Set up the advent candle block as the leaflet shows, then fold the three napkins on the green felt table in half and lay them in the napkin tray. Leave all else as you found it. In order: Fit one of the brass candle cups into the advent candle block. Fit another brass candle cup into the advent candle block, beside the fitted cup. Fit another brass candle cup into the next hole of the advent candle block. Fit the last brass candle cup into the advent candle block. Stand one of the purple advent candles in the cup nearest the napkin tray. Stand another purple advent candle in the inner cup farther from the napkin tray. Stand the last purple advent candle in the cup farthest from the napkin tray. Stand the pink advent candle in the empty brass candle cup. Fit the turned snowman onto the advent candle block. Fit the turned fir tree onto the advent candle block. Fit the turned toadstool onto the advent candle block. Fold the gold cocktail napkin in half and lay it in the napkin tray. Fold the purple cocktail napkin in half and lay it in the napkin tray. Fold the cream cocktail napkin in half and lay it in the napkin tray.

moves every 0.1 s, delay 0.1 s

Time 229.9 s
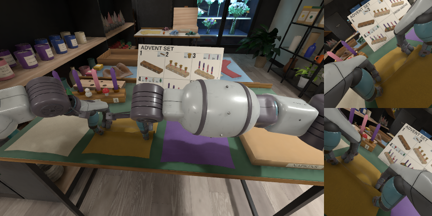C537 R485605348500600501496499600026t522535653i529581654m505580654e601556309 L438603355500600502470502405018t522459652i530421654m506421654e336550261 E504537

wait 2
R500502499 L500502499502500500500
Rt499496501 L500502499504500499500
L500502500504500499500
Rt499497501 L500502502
Rt499497501 L500503504
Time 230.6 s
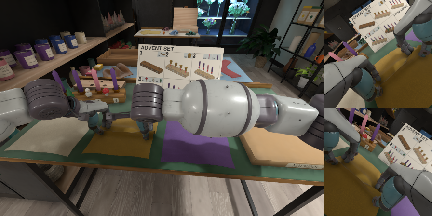C537 R485605348500600501496499600026t521535653i529581654m505580654e601556309 L439603355501600505470505405019t521460653i530421654m506420655e336550260 E504537

L500503505
Rt499497501 L500503505
L500503505
L500504505
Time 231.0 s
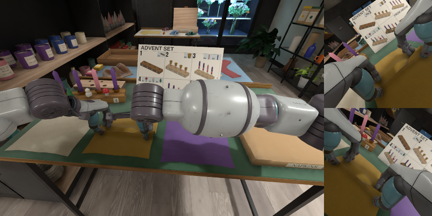C537 R485605348500600501496499600025t521535653i529581654m505580654e601556309 L439603356501600506470506405022t522463653i530421654m506420655e336550261 E504537

L500504505
hold
Rt499497501
L500504502
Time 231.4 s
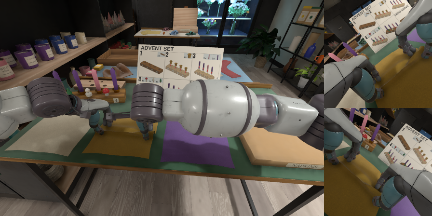C537 R485605348500600501496499600025t521535654i529581654m505580654e601556309 L439603357501600505470505405026t522467654i530421654m506420655e337551262 E504537

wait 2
L500503502499500500500
L500503501497500501500
Rt499497500 L500502501495500501500
Rt500500499m500499500 L500501501495500501500t500495499i500501500m500501500
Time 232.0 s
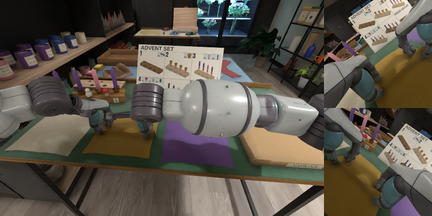C537 R485604348500600500496500600025t521535654i529581654m505580654e601556309 L439603357500600503470503405025t522466654i530421654m506420655e337551262 E504537

R500502500t500501499i500498500 L500501500t500495499
Rt500504499i500500501 L499501498t500495499i500502500
Rt500504500i500497500m500498500 L499501497t500493498i500504499m500502499
Rt500505499i500498500 L499501497t501490497i500507498m500504498
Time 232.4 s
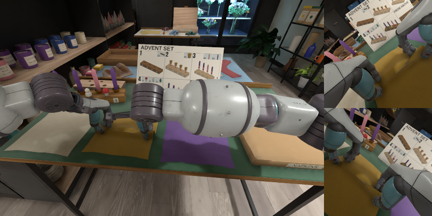C537 R484605348500600500496500600024t521535653i529580654m505579654e601556309 L439603357499600498470498405019t522460653i530422654m506420655e338550264 E504537

Rt501513497i500493498m501496499 L499501497t501488496i500508497m500505498e499496498
Rt502516495i500492497m501495498 Lt501488497i500508498m500505499
Rt502519494i500489496m500493498 L500500498t501488496i500507498m500505499
Rt501515495i500491497m500494498 L500500497i500506498
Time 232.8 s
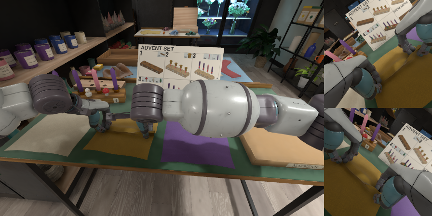C537 R485605348500600500496500600008t522546651i529574653m506575653e601556309 L439604355499600498470498405001t523449649i530430652m506425653e337550263 E504537

Rt501509497 Lt501492497i500507498m500503499
R500500500 Lt500495499i500505499m500501500
Rt500506499i500494499m500498500 Lt500497500i500504499
Rt500504499i500495499 Lt500499500i500503499m500499501
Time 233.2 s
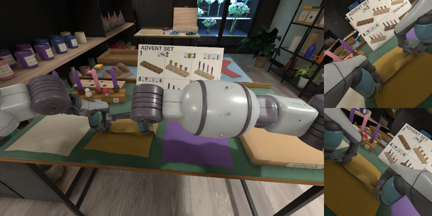C537 R485605348500600501496499600000t523553649i530571652m506571652e601557309 L439604355500600498470498405000t523447649i530430653m506429652e337549262 E504537

Rt500502500i500496499m500499500 Lt500502501i500502500m500499501
Rt499500500i500497499m500499500 Lt500504501i500501500m500499501
Rt499497501i500499500m500500501 Lt500505502i500500501m500498501
Rt499496502i500500501m500501501 Lt500505502i500499501
Rt499495502i500501501 Li500498501
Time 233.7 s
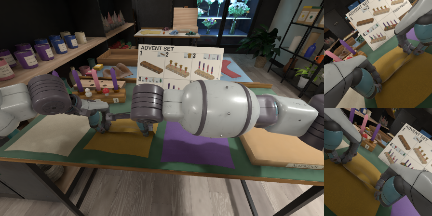C537 R485605348500600501496499600000t522551650i530571653m506570653e601557309 L439604355500600498470498405002t522451651i530430654m506427653e337549262 E504537

Lt499506501i500495501m500499501
Li500495501
Rt500498501i500501501 Li500494501
Ri500502501m500500501
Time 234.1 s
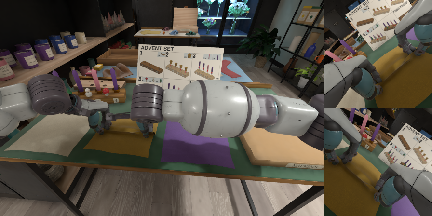C537 R485605348500600501496499600004t522547652i530571654m506571654e601557309 L439604355500600498470498405010t521457653i530428654m506426654e337549262 E504537

Rt500498501 Li500496501
Ri500501500 Li500496501m500499500
Rt500499500i500499500m500499500 Lt500499501i500498501m500501501
Rt500501500 Lt500501500m500499500
Rt500503499i500497499m500498499 Lt501495499i500502500m500502500
Rt501511496i500492497m500496498 Lt500498500i500501500
Rt502519493i500487495m500493497 L500502500t500496500i500504500m500505500
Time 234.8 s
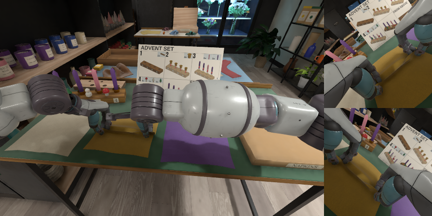C537 R485605348500600501496499600002t522548652i530570654m506570654e601557309 L439603355500600499470498405008t522456653i530427654m506427654e337549262 E504537

Rt502520492i499487495m500493497 Li500504500m500505500
R500501500i499488495 L500502500500500500500t500496500i500505500m500505500
Li500506500m500505500
Ri500487495 L500503499500500500500t500497500i500502499m500505500
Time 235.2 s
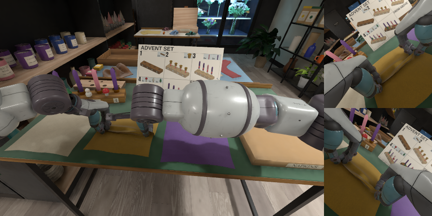C537 R485605348500600501496499600000t522551651i529568653m505567653e601557309 L439603355500600499470499405001t522452653i530429655m506433654e337549262 E504537

L499503499t500496500m500505500
Li500500499m500505500
Rt502519492 Lt500496500
Rm501494497 Lt500495500m500501499
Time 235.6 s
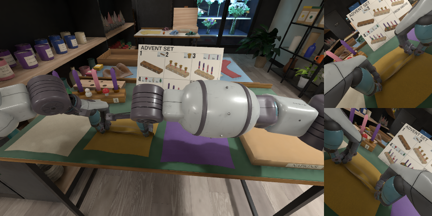C537 R485605348500600501496499600000t522551651i530568653m505567653e601557309 L439603355500600499470499405000t522450654i530430655m505437655e337550262 E504537

R500500501 L500502499t500492498i500505499m501504498
R500497500 L499499499t501483493i499511496m501508496
R500494500 L499496500t502475489i499517493m501512495
R500492500m500494498 L500493500t502473488i499517493
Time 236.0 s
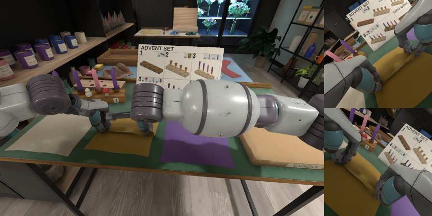C537 R485604348500600500496500600000t522552651i530568653m506567653e601556308 L438603355500600499470499405000t522449654i530431654m506438655e337549262 E504537

R500491500 L500492500m501510495
R500492500 L500492500
R500492500e500492501 L500492500
R500492500 L500492500
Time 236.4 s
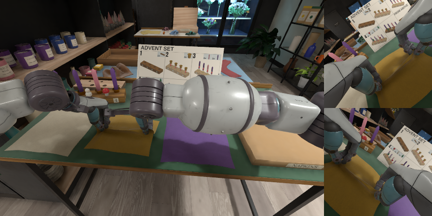C537 R485601348500600500496500600000t522551651i530568653m506567653e601555309 L438600355500600499470499405000t522449653i529431654m505439655e337549262 E504537

R500492500 L500492500
R500496500
hold
hold
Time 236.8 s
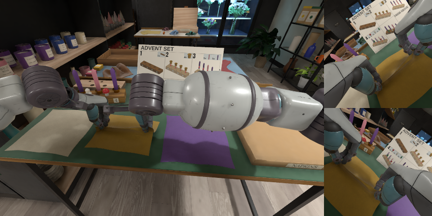C537 R485599348500600501496499600000t522551651i530568653m506567653e601553309 L439597355500600499470499405000t522448653i529432654m505439655e337548262 E504537

hold
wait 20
Lt503479492i500512496m501506497
Lt501493497i500504499m501497499
L500501500501500500500t500500499i500502500m500495499
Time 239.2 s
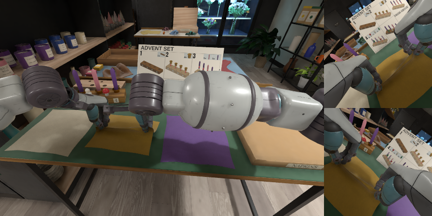C537 R485599348500600501496499600000t522551651i530568653m506567653e601553309 L439598355500600499470499405000t521449653i530433654m505440655e337548262 E504537

Lt500505500i499497501m500491500
Lt500501500i500499501m500495501
L500501500t500505500i500496500m500494500
Lt500502500i500499500m500498500
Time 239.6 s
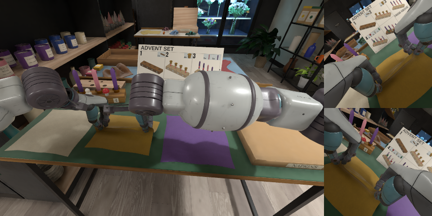C537 R485599348500600501496499600000t522551651i530568653m506567653e601553309 L439598355500600500470500405001t521452653i530431655m506431655e337548262 E504537

L500501500t500505500i500496500m500496500
L500501500t500507500i500493500m500494500
L500503500t500509500i500490500m500491500
L500505500t500511500i500489500m500489500
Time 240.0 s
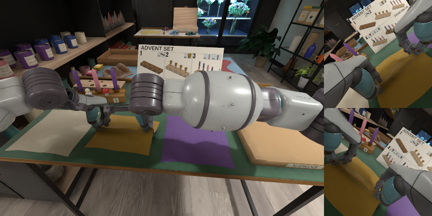C537 R485599348500600501496499600000t522551651i530568653m506567653e601553309 L439598355500600500470500405013t521459653i530426655m506426654e337548262 E504537

L500506499t500509500i500491500m500491500
L500506499501500500500
L500506500
L500506500
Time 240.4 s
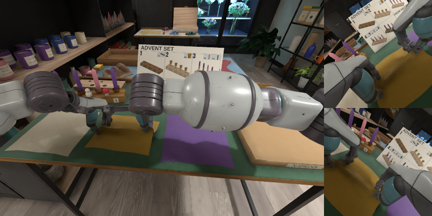C537 R485599348500600501496499600000t522551651i530568653m506567653e601553309 L439601355500600500470500405033t521468653i530415655m506415654e337549261 E504537

L500506500
L500506499
hold
hold
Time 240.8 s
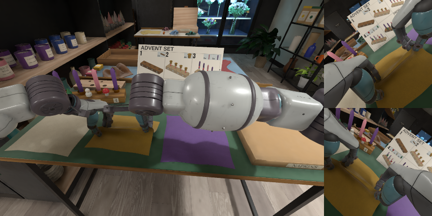C537 R485599348500600501496499600000t522551651i530568653m506567653e601553309 L439603354500600501470500405033t521469653i530415655m506415654e337550261 E504537

hold
Lt501498500i500502500m500501500
Lt501497500
Lt501493499i500504499m500502500
Lt500497500i500503500m500502500
Lt500499500i500501500m500501500
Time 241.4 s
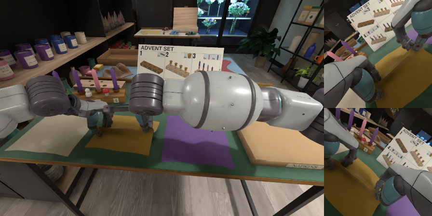C537 R485599348500600501496499600000t522551651i530568653m506567653e601553309 L439603354500600501470500405030t521467653i530417655m506416654e337550261 E504537

Lt500494498i500505499m500502499
Lt500499500i500502500m500502500
Lt500499500i500503500m500504500
hold
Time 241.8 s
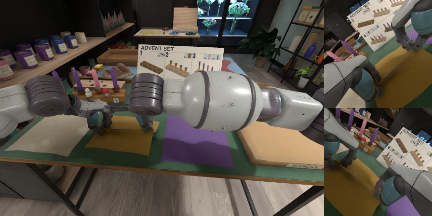C537 R485599348500600501496499600000t522551651i530568653m506567653e601553309 L439603354500600501470500405021t522462652i530421654m506419654e337550261 E504537

L500501500t500498500m500501500
Lt500501500
Lt499500500m500500501
Lt500495499i500504499m500502500
Lt500499500i500502500
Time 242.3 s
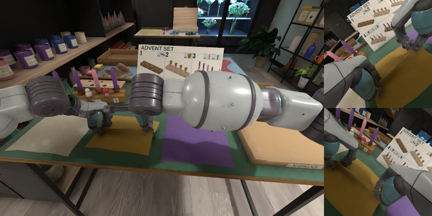C537 R485599348500600501496499600000t522551651i530568653m506567653e601553309 L439603354500600501470500405020t522462653i530422654m506421654e337550261 E504537

Lt500499500i500501500
Lt501493498i500504499m500503499
Lt500500501i500500501m500502501
Lt500499500i500501500m500501500
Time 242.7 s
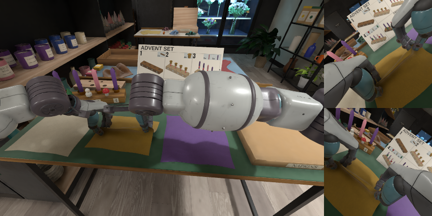C537 R485599348500600501496499600000t522551651i530568653m506567653e601553309 L439603354500600501470500405014t522459652i530425654m506423654e337550261 E504537

Lt500495499i500504499m500502499
Lt500502501i499500500m500501500
Lt500502501i500499501
Li500497501m500499501
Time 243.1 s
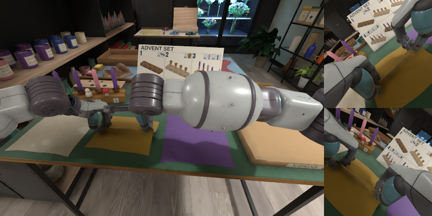C537 R485599348500600501496499600000t522551651i530568653m506567653e601553309 L439603354500600501470500405008t522455652i530428653m506425654e337550261 E504537

Lt500497499i500502499m500501499
Lt500499500i500501500m500502500
Lt500498500i500501500m500501500
Lt501492498i500505499m500503499
Lt500499500i500501500m500502500
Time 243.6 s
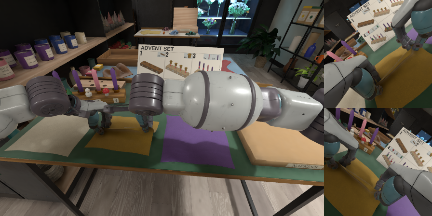C537 R485599348500600501496499600000t522551651i530568653m506567653e601553309 L439603354500600501470500405010t522457653i530427654m506426654e337550261 E504537

Lt500499500i500501500m500501500
Lt500494498i500504498m500502499
Lt501486496i500509497m500505498
Lt501488496
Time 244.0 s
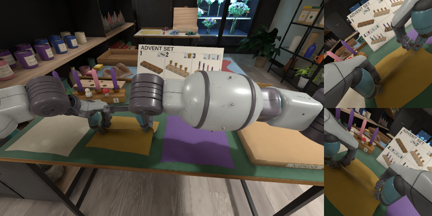C537 R485599348500600501496499600000t522551651i530568653m506567653e601553309 L439603354500600501470500405005t522454652i530429654m506428654e337550261 E504537

Lt499506502i500495502m500497502
Lt499500500i500500501m500498501
Lt500495499i500504499m500501500
Lt501489496i500508497m500504498
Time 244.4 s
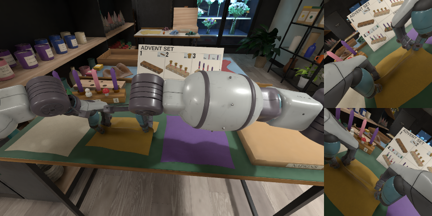C537 R485599348500600501496499600000t522551651i530568653m506567653e601553309 L439603354500600501470500405003t522452652i530429654m506429654e337550261 E504537

Lt502482493i499512495m500507497
Lt502480492i499514494m501507497
hold
hold
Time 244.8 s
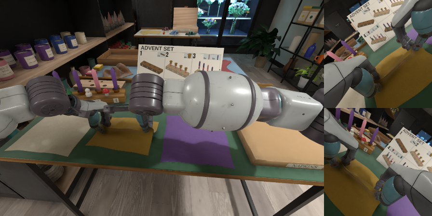C537 R485599348500600501496499600000t522551651i530568653m506567653e601553309 L439603354500600501470500405000t521449651i529430654m506433652e337550261 E504537

Lt503480492
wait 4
R500493501 L499493501
R500486502500499500500 L499486501
R501477503 L499478501499499500500
